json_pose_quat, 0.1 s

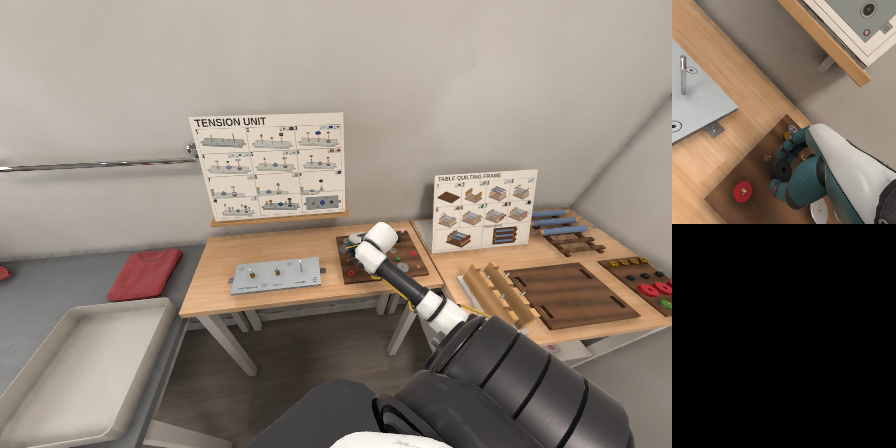R 438 -429 848, 0 0 -100, 96 -29 0, 27, tips 15 25 124, 24 66 125, 6 68 125, -10 40 61, -21 39 55. Base. Head -37 41. Camera 68 -56 1483, 59 -45 -67, -60 -80 1
{"arm": {"position": [0.438, -0.429, 0.848], "rotation": [0.000, 0.802, 0.597, 0.000], "gripper": 0.027, "thumb": [0.015, 0.025, 0.124], "index": [0.024, 0.066, 0.125], "middle": [0.006, 0.068, 0.125], "ring": [-0.010, 0.040, 0.061], "little": [-0.021, 0.039, 0.055]}, "base": [0.000, 0.000, 0.000], "head": [-0.642, 0.719]}

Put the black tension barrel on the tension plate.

{"arm": {"position": [0.452, -0.401, 0.867], "rotation": [0.000, 0.789, 0.614, 0.000], "gripper": 0.012, "thumb": [0.016, 0.035, 0.122], "index": [0.023, 0.061, 0.123], "middle": [0.006, 0.064, 0.123], "ring": [-0.010, 0.041, 0.058], "little": [-0.020, 0.040, 0.054]}}
